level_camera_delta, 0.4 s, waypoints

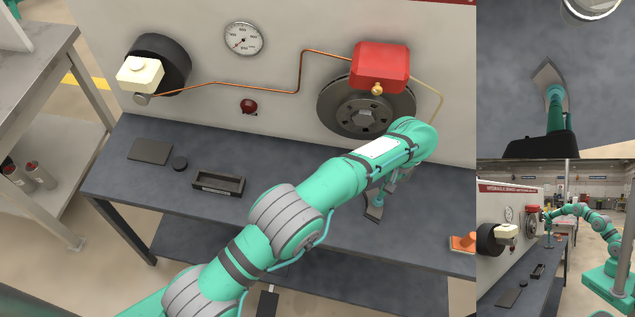R 329 975 472, 0 100 0, 95 0 -33, 0. Camera 1799, -7 83 55, 100 8 0

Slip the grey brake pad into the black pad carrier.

R499509500500500500500
